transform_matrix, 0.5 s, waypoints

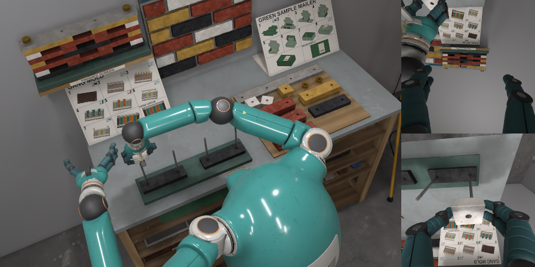R 492 175 243, 33 -11 -94, 31 95 0, 49, tips 0 -33 144, 12 33 146, -12 33 146. L 433 349 460, 88 -41 -24, 42 91 0, 126, tips 0 75 145, 12 -74 147, -12 -74 147. Base. Camera -426 519 1421, 54 -37 -76, -65 -75 -10
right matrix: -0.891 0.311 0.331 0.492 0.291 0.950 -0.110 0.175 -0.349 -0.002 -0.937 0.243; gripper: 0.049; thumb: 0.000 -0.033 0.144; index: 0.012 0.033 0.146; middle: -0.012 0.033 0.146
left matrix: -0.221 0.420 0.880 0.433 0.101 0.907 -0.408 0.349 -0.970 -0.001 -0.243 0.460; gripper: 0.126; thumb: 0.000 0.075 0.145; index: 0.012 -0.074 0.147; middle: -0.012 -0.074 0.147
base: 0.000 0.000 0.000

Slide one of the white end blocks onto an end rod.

right matrix: -0.890 0.311 0.333 0.491 0.292 0.950 -0.108 0.185 -0.350 0.001 -0.937 0.122; gripper: 0.035; thumb: 0.000 0.001 0.131; index: 0.012 0.005 0.138; middle: -0.012 0.006 0.138
left matrix: -0.221 0.421 0.880 0.433 0.101 0.907 -0.408 0.348 -0.970 -0.001 -0.243 0.460
